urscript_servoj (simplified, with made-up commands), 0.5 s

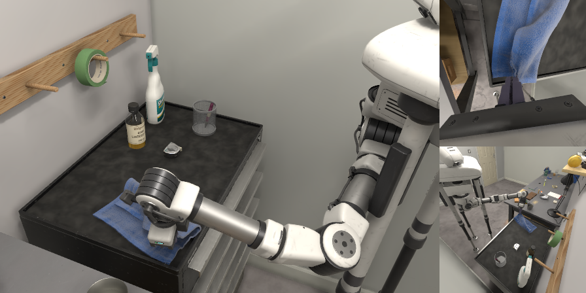R joints -117 74 62 79 90 112 -8, 374 535 68, 24 -26 -94, 66 -66 35, 3. Torso joints 619. Camera -157 828 754, 64 -50 -58, -59 -81 5
servoj([-2.0403, 1.2995, 1.0873, 1.3859, 1.5640, 1.9596, -0.1327])
rq_move(249)
set_torso([0.619])

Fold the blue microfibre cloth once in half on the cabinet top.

servoj([-2.0459, 1.2712, 1.1189, 1.3449, 1.6021, 1.9234, -0.0725])
rq_move(252)
